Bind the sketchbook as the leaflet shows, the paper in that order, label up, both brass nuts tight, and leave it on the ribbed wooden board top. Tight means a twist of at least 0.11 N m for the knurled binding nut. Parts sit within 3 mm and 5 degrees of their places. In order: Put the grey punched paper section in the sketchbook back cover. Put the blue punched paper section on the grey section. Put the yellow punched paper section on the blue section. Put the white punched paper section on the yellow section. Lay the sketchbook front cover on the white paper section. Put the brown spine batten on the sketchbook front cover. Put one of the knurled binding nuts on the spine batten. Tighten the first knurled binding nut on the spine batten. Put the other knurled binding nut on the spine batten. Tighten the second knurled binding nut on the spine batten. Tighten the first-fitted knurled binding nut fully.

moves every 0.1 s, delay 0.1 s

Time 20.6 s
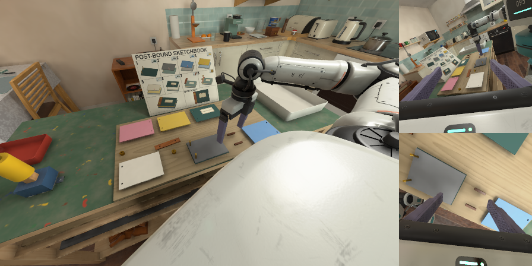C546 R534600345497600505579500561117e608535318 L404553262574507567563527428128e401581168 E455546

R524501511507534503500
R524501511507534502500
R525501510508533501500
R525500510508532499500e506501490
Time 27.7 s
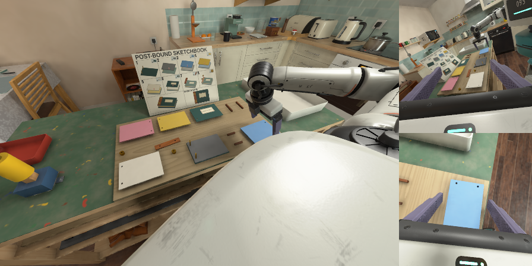C546 R574600359542588521543500410117e612534312 L404553262574507567563527428128e401581168 E455546

R500501500
R499504500
R499508500
R499509500
R499509499
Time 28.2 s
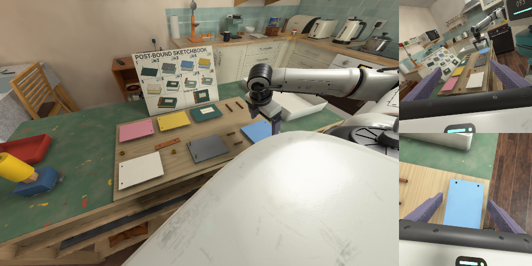C546 R573602359542588521543500410117e612534312 L404553262574507567563527428128e401581168 E455546

R499509499
R500509500500501500500
R500509500
R500509500
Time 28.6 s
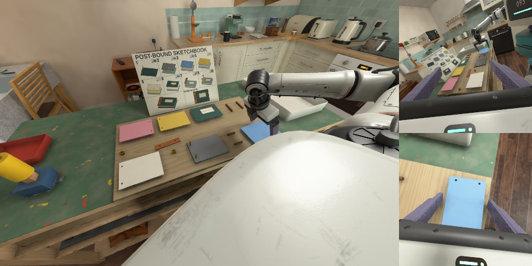C546 R573606359543588520542500409117e611534313 L404553262574507567563527428128e401581168 E455546

R500506500
hold
hold
R499500500500500500460
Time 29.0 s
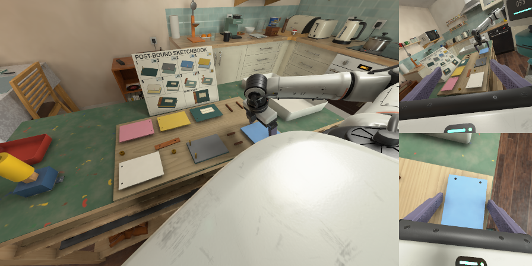C546 R573609359543588520542500409117e611534314 L404553262574507567563527428128e401581168 E455546

R500500500500500500460
R500500500500500500460
R500499500500500500460
R500499500500500500490
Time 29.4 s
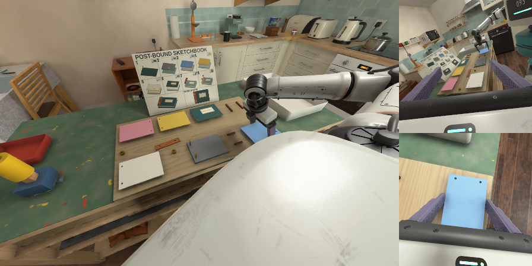C546 R573609359543588520542500409105e611534314 L404553262574507567563527428128e401581168 E455546

R500500500500500500490
R500500500500500500490
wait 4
R500488500
R499476500500498500500
R496474500500493500500
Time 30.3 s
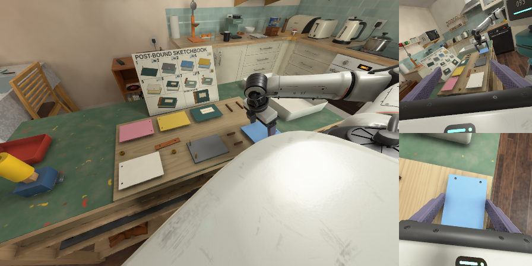C546 R573607359543588520542500409105e611534314 L404553262574507567563527428128e401581168 E455546

R492478501500487499500e503502496
R485488503500479499500e503503496
R480497505500473500500e504501494
R479500507500470500500
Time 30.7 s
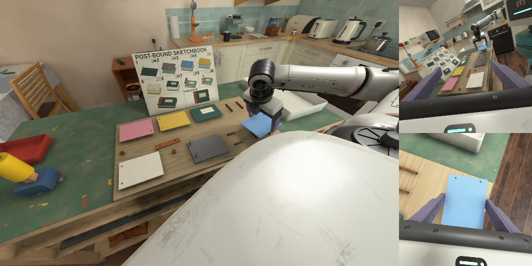C546 R569597359538588529560500420105e613534311 L404552262574507567563527428128e401581168 E455546

R478500510500469500500
R477501512500469500500
R477501511499469501500
R478501509500468501500
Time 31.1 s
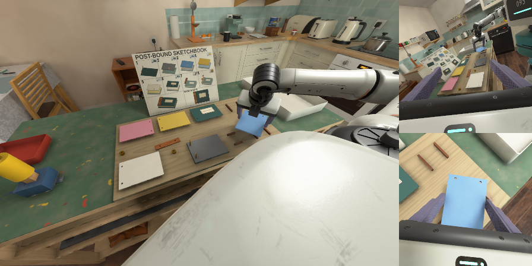C546 R559598363522588542590499456105e615533308 L404553262574507567563527428128e401581168 E455546

R479500507500468500500e509500485
R480500503500468500500
R480500499500469501500
R480500494500469501500
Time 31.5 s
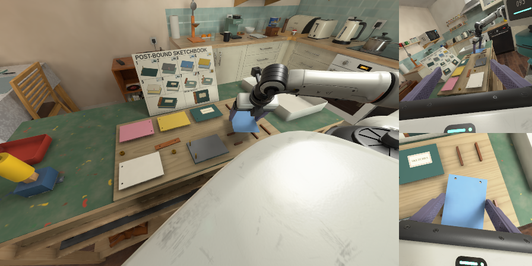C546 R550598366499588547600499503105e618533302 L404553262574507567563527428128e401582168 E455546

R479500490500469500500
R478501485500468500500e505500488
R478501482500468500500e503502491
R477500479500469500500
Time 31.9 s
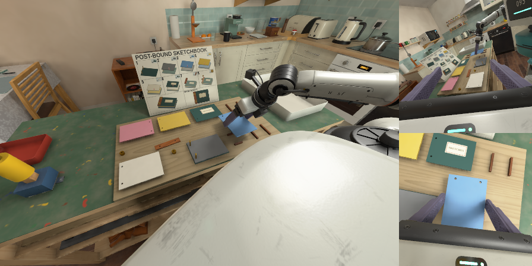C546 R541599362477588541587500549105e621531296 L404553262574507567563527428128e401582168 E455546

R476501476500469500500
R476501475500468500500
R477501475499468500500
R478500477499468500500e494506514
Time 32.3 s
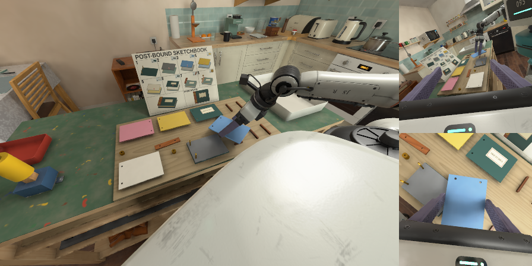C546 R530599352461588526555499584105e621531295 L404552262574507567563527428128e401581168 E455546

R478500479500468500500e492508518
R479501482500468500500
R480501484500469500500
R482500486500470500500
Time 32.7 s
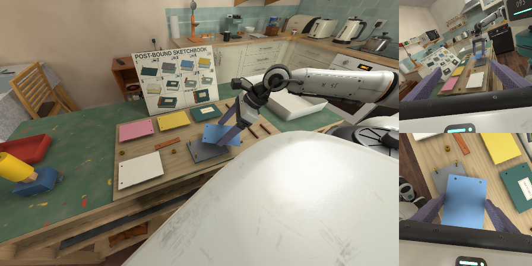C546 R521599342453588504509500600105e618533303 L404552262574507567563527428128e401581168 E455546

R484500488500472500500
R488500492500478501500
R492501495500485500500
R496500497500493500500
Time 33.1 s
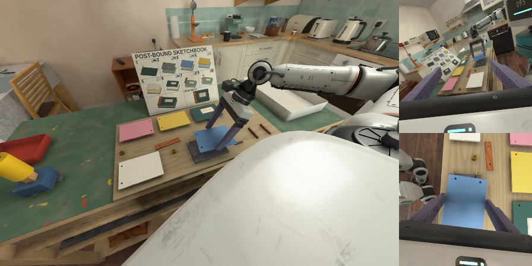C546 R514599337455588485468500595105e611534314 L404552262574507567563527428128e401581168 E455546

R499500499500498500500
hold
hold
hold
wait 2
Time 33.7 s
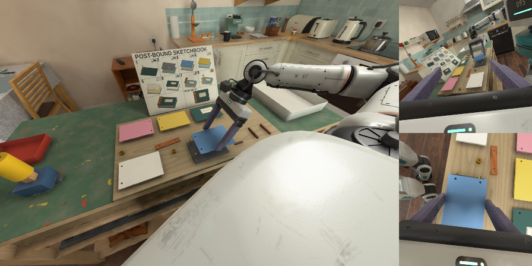C546 R513599336456588482462500593105e610535316 L404552262574507567563527428128e401581168 E455546

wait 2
R495500497500501500500
R490501494500503501500
R489502494500503501500
R491502495500502501500
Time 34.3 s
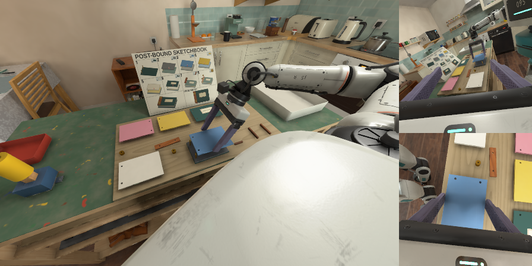C546 R510599335455588483465500594105e609535316 L404552262574507567563527428128e401581168 E455546

R495503497500501500500
R498503499
R500504500
R500505500
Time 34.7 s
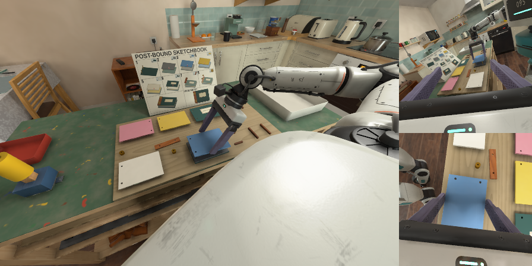C546 R508600334455588484466500594105e608535318 L404552262574507567563527428128e401581168 E455546

R500505500
R501506500
R501506500
R501506500
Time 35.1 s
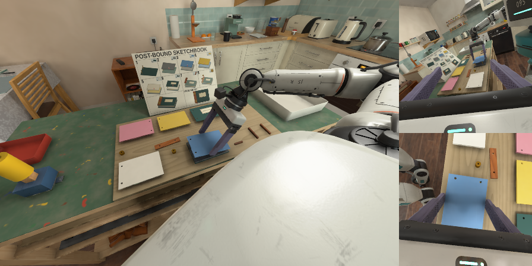C546 R508602334454587484466500594105e608535317 L404552262574507567563527428128e401581168 E455546

R501505500
R501505500
hold
hold
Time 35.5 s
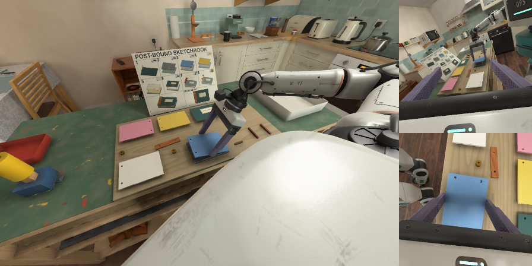C546 R508604334454587484466499594105e608535317 L404552262574507567563527428128e401581168 E455546

hold
R501495500
R502489500
R504488502
R509491503
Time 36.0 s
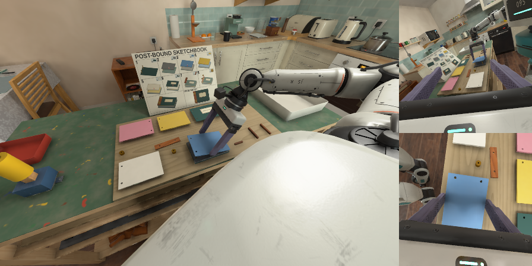C546 R508602334455588484466500594105e608535317 L404552262574507567563527428128e401581168 E455546

R514495505
R515498506
R510500504
hold
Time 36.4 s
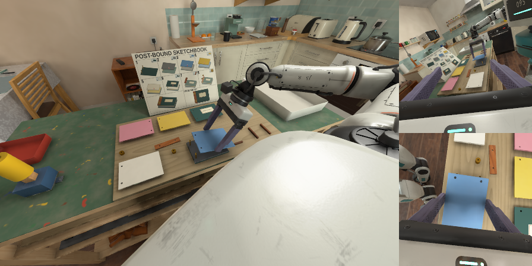C546 R514599336455588484466500594105e611534314 L404552262574507567563527428128e401581168 E455546

hold
hold
hold
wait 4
R496500498501500498500
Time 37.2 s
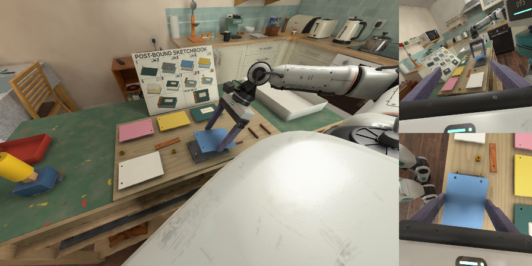C546 R514599336455588484466500594105e611534313 L404552262574507567563527428128e401581168 E455546

R492501497502500495500
R489501496502501493500
R488501496502500492500
R489501497502500493500
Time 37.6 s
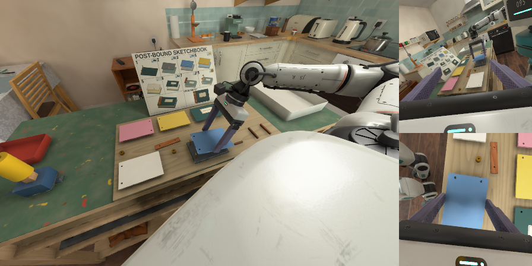C546 R511600335462592486467500594105e608535318 L404552262574507567563527428128e401581168 E455546

R492501497502500495500
R496502498
R499503499
R500505500
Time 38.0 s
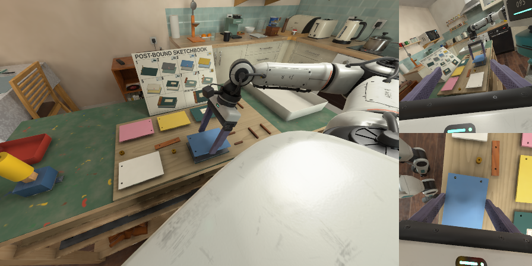C546 R508600334468594488467500594105e603536324 L404552262574507567563527428128e401581168 E455546

R500505500
R500505500
R501506500
R501507500
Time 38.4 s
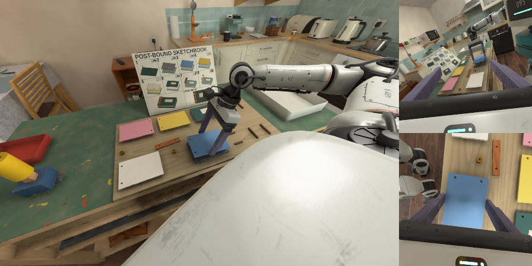C546 R508602334467594488466500594105e603536324 L404552262574507567563527428128e401581168 E455546

R501507500
R501506500
R500506500
hold
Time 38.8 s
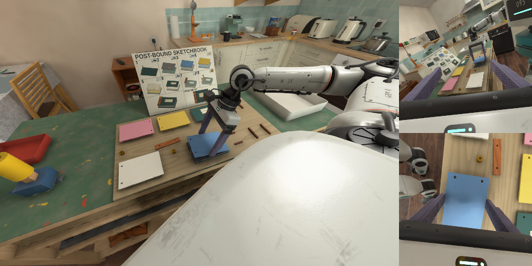C546 R508604334466593489466499594105e603536323 L404552262574507567563527428128e401581168 E455546

hold
hold
R501497500
R502491500
R503488501
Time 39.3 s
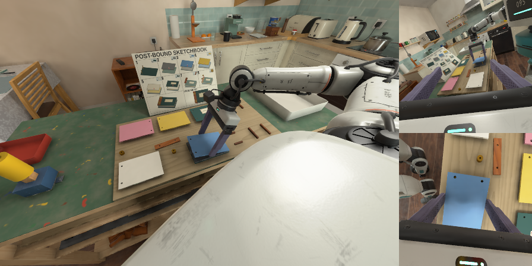C546 R508604334467594488467500594105e603536323 L404552262574507567563527428128e401581168 E455546

R508490502
R513495505
R515499506
R509500503
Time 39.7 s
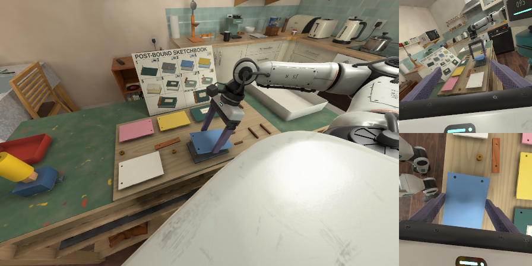C546 R511600335468594488467500594105e605535321 L404552262574507567563527428128e401581168 E455546

R503500501
hold
hold
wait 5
R497500498500500497500
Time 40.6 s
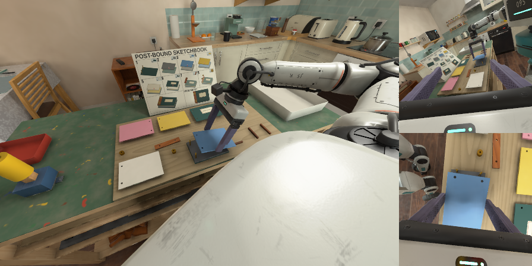C546 R514600336468594488466500594105e607535319 L404552262574507567563527428128e401581168 E455546

R493500497501500495500
R489501497502500493500
R488501496502500492500
R490500496502499493500
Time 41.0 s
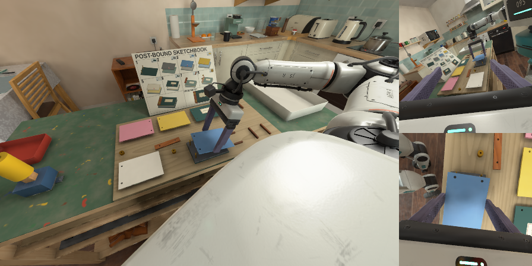C546 R511600335474596490467501594105e602536325 L404552262574507567563527428128e401581168 E455546

R493500498501499496500e486500513
R497502499500500498500e493498506
R500504499
R500505500
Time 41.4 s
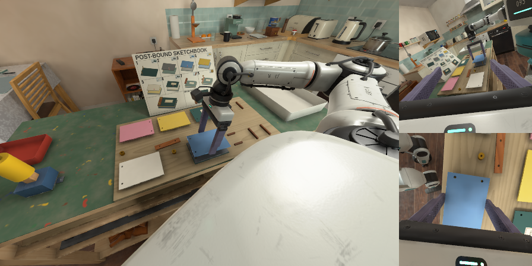C546 R508601334482598491466502594105e595538330 L404553262574507567563527428128e401582168 E455546

R500505500
R500505500
R501506500
R501508500
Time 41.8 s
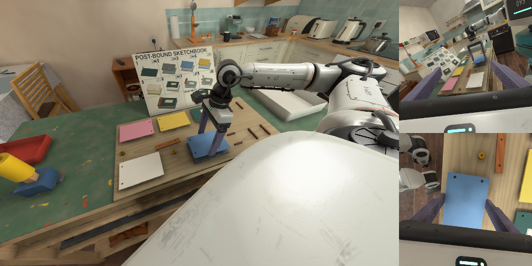C546 R508603334481598491466502594105e595538330 L404553262574507567563527428128e401582168 E455546

R501508500
R501507500
R501506500
hold
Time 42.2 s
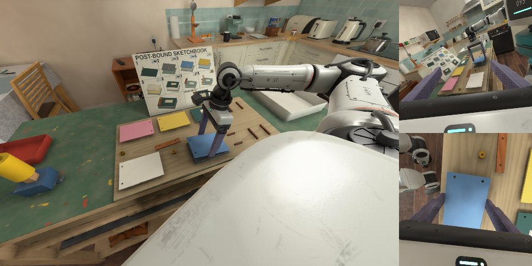C546 R508605334480598490466503594105e595538330 L404553262574507567563527428128e401582168 E455546

hold
hold
R501497500
R502491500
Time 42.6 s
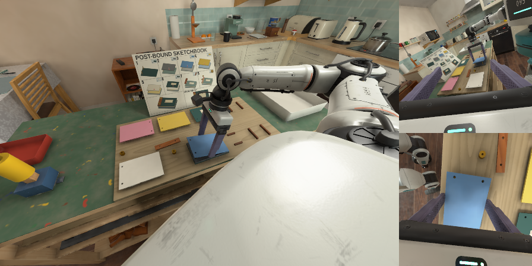C546 R508605334481598490466503594105e595538330 L404553262574507567563527428128e401582168 E455546

R504488501
R507490503
R512495504
R514499505
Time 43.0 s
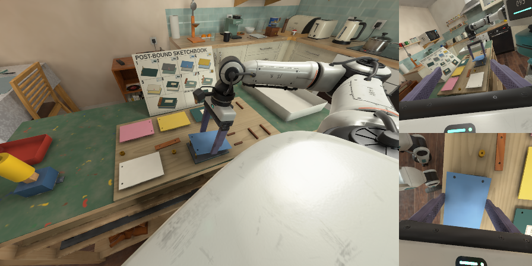C546 R510601335481598491466502594105e596537329 L404553262574507567563527428128e401582168 E455546

R509500503
hold
hold
hold
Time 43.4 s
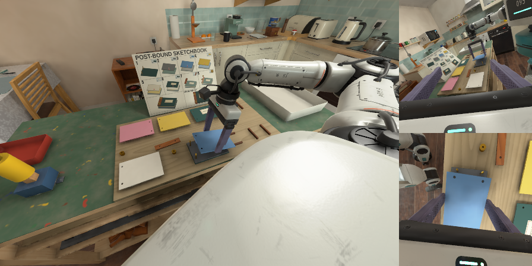C546 R513601336481598491466502594105e600536327 L404553262574507567563527428128e401582168 E455546

hold
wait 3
R497500499502499498500
R493500499503499495500
R490501498503498493500
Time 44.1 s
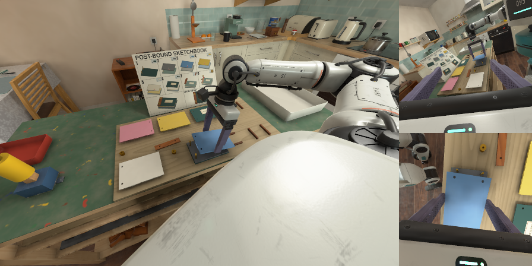C546 R512601335484598493466501594105e598537328 L404553262574507567563527428128e401582168 E455546

R489501498503497493500
R491500499504498494500e478500515
R494500499503499495500e484498511
R497502499
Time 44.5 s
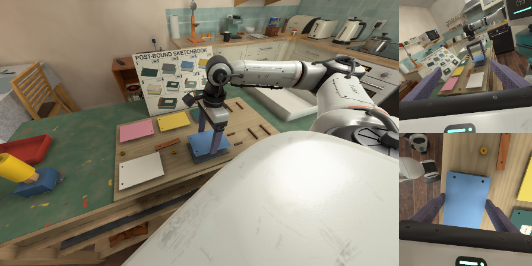C546 R508601335494600497463500593105e588539335 L404553262574507567563527428128e401582168 E455546

R499503499
R500504500
R500505500
R500506500
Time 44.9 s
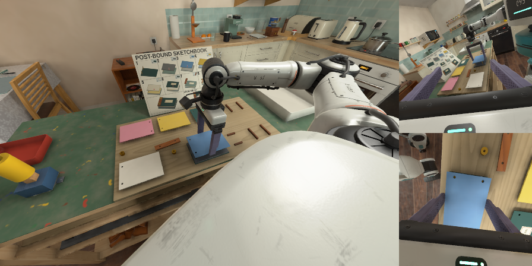C546 R508603335495600498463500593105e586538336 L404553262574507567563527428128e401582168 E455546

R500505500
R500504500
R500504500
R500504500
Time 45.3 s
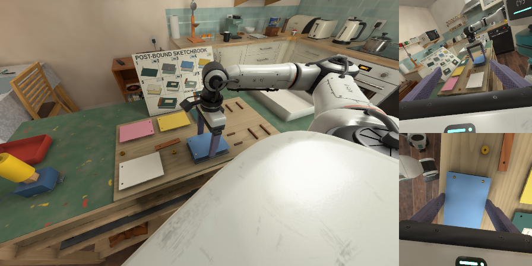C546 R508605335495600498463500593105e586539336 L404553262574507567563527428128e401582168 E455546

R500503500
hold
hold
hold
R500504500
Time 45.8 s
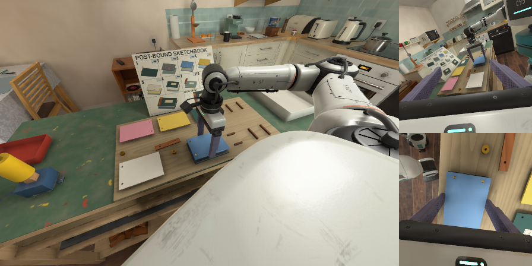C546 R508606335495600498463500593105e586539336 L404553262574507567563527428128e401582168 E455546

R501509499
R500511499
R500510500500500500512
R500506500
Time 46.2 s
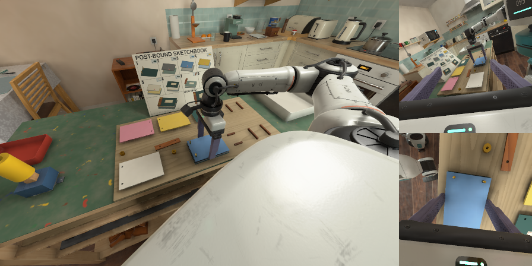C546 R508609334495600498463500593105e586540336 L404553262574507567563527428128e401582168 E455546

hold
hold
hold
hold
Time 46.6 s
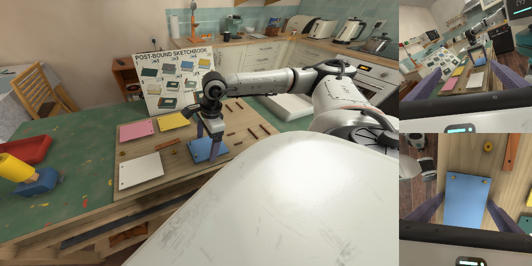C546 R508611334495600498463500593117e586540336 L404553262574507567563527428128e401582168 E455546

R500488500
R499476502
R493473508499500502500
R485478515498500505500
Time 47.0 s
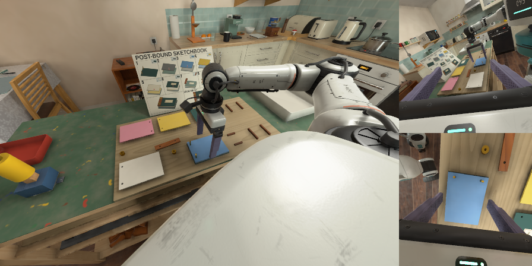C546 R507604335495600498463500593117e586539336 L404553262574507567563527428128e401582168 E455546

R474488525497500508500
R465498533496500511500
R462502537495500512500
R461502539495500513500e481502509
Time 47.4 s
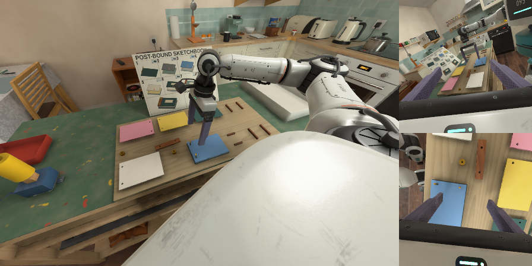C546 R495600347482598492462501593117e582539338 L404553262574507567563527428128e401582168 E455546

R461501539496500513500
R461500540497500513500
R463501538496500513500
R465502535496500512500
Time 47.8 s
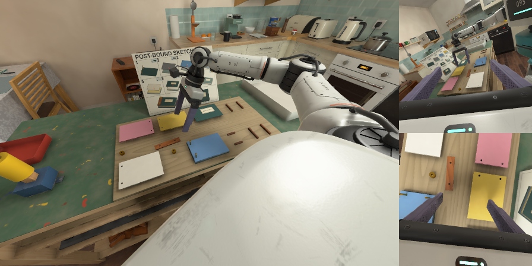C546 R478599364464592484462501592117e572540342 L404552262574507567563527428128e401581168 E455546

R472501528498500509500
R481501519499501506500
R490500510500501504500
hold
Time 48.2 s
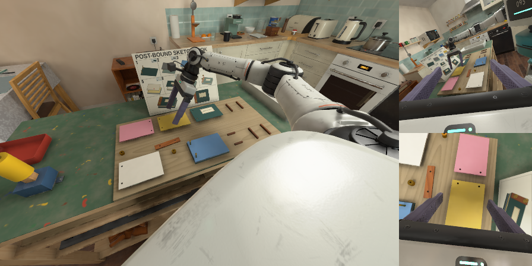C546 R467600374453586480462501592117e561543345 L404552262574507567563527428128e401581168 E455546

hold
hold
R500507500
R500512500
